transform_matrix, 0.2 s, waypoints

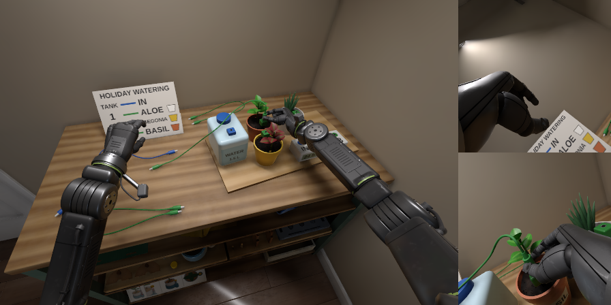R 729 -145 143, 34 88 -32, 94 -33 8, 1, tips 15 32 104, 13 51 106, 5 38 53, -8 36 47, -19 35 43. L 531 212 251, 85 -4 -53, -51 20 -83, 14, tips 13 -21 105, 13 -58 105, 6 -37 62, -8 -33 55, -18 -34 49. Base. Head -1 48. Camera 131 -1 609, 67 -1 -74, -2 -100 0
right matrix: 0.040 0.939 0.340 0.729 0.324 -0.334 0.885 -0.145 0.945 0.075 -0.318 0.143; gripper: 0.001; thumb: 0.015 0.032 0.104; index: 0.013 0.051 0.106; middle: 0.005 0.038 0.053; ring: -0.008 0.036 0.047; little: -0.019 0.035 0.043
left matrix: -0.138 -0.515 0.846 0.531 -0.979 0.198 -0.039 0.212 -0.148 -0.834 -0.532 0.251; gripper: 0.014; thumb: 0.013 -0.021 0.105; index: 0.013 -0.058 0.105; middle: 0.006 -0.037 0.062; ring: -0.008 -0.033 0.055; little: -0.018 -0.034 0.049
base: 0.000 0.000 0.000
head: -0.018 0.829

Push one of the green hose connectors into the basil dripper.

right matrix: 0.031 0.939 0.343 0.728 0.330 -0.333 0.883 -0.144 0.943 0.086 -0.321 0.136; gripper: 0.000; thumb: 0.015 0.059 0.090; index: 0.019 0.022 0.091; ring: -0.008 0.036 0.048; little: -0.018 0.035 0.043
left index: 0.013 -0.059 0.106; middle: 0.006 -0.037 0.061
